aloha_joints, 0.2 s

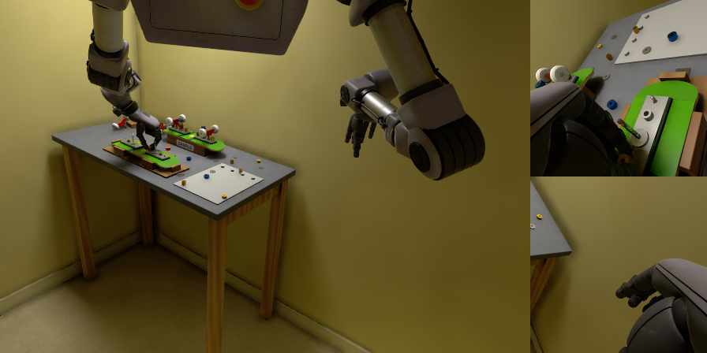R joints -36 30 139 9 -65 24, 306 -329 1006, 0 0 -100, 100 0 0, 96, tips 15 -12 123, 26 105 124, 5 106 125, -16 106 122, -40 102 103. L joints 31 20 46 55 -77 -92, 524 365 845, 1 0 -100, -34 94 0, 4, tips 16 -36 124, 21 -58 126, 5 -54 124, -12 -41 57, -27 -39 52. Torso joints 764. Base. Camera -693 -130 1348, 90 4 -43, 9 -99 8
[0.542, 0.349, 0.803, 0.962, -1.347, -1.608, 0.05, 0.016, -0.036, 0.124, 0.021, -0.058, 0.126, 0.005, -0.054, 0.124, -0.012, -0.041, 0.057, -0.027, -0.039, 0.052, -0.623, 0.517, 2.429, 0.163, -1.128, 0.427, 1.00, 0.015, -0.012, 0.123, 0.026, 0.105, 0.124, 0.005, 0.106, 0.125, -0.016, 0.106, 0.122, -0.040, 0.102, 0.103, 0.764, 0.000, 0.000, 0.000]

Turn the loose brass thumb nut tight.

[0.544, 0.349, 0.802, 0.959, -1.350, -1.605, 0.00, 0.015, -0.044, 0.121, 0.020, -0.051, 0.123, 0.005, -0.051, 0.123, -0.011, -0.041, 0.056, -0.027, -0.039, 0.051, -0.622, 0.516, 2.429, 0.164, -1.129, 0.426, 1.00, 0.015, -0.012, 0.123, 0.026, 0.105, 0.124, 0.005, 0.106, 0.125, -0.016, 0.106, 0.122, -0.040, 0.102, 0.103, 0.764, 0.000, 0.000, 0.000]
